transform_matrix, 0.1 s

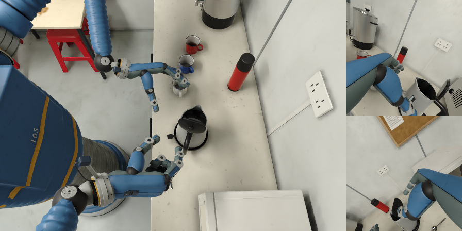R 611 -63 404, 39 81 -45, 87 -47 -10, 33, tips 26 34 198, 27 116 200, 11 70 119, -18 65 106. L 629 222 238, 55 -60 -58, -74 -67 0, 154, tips 26 18 196, 37 -167 198, 7 -168 199, -22 -169 194. Camera 630 -247 1102, 1 39 -92, 100 -2 0
right matrix: 0.293 0.875 0.386 0.611 0.354 -0.474 0.806 -0.063 0.888 -0.099 -0.449 0.404; gripper: 0.033; thumb: 0.026 0.034 0.198; index: 0.027 0.116 0.200; middle: 0.011 0.070 0.119; ring: -0.018 0.065 0.106
left matrix: 0.388 -0.739 0.551 0.629 -0.427 -0.674 -0.603 0.222 0.816 -0.001 -0.578 0.238; gripper: 0.154; thumb: 0.026 0.018 0.196; index: 0.037 -0.167 0.198; middle: 0.007 -0.168 0.199; ring: -0.022 -0.169 0.194

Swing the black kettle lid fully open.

right matrix: 0.291 0.875 0.387 0.610 0.354 -0.474 0.806 -0.063 0.889 -0.098 -0.448 0.405; gripper: 0.032; index: 0.027 0.115 0.199
left matrix: 0.387 -0.739 0.552 0.628 -0.427 -0.674 -0.603 0.222 0.817 -0.002 -0.576 0.239; thumb: 0.027 0.017 0.196; index: 0.037 -0.167 0.199; middle: 0.007 -0.169 0.199; ring: -0.022 -0.168 0.194
